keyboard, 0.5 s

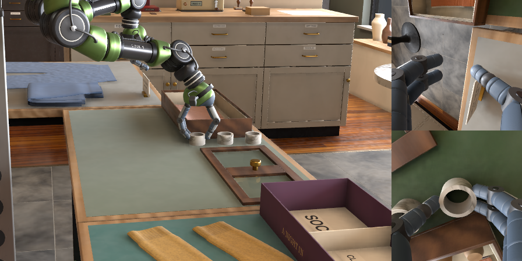R 18 515 1824, -1 100 0, -99 -1 15, 38, tips 0 -28 145, 12 27 146, -12 28 146. L -149 392 2320, 55 83 12, -81 56 -17, 35, tips 0 27 146, 12 -26 146, -12 -26 146. Base. Camera 545, 1 27 96, 100 -2 0

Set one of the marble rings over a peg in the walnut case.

R> r52 w8 e4 x15 L> x1
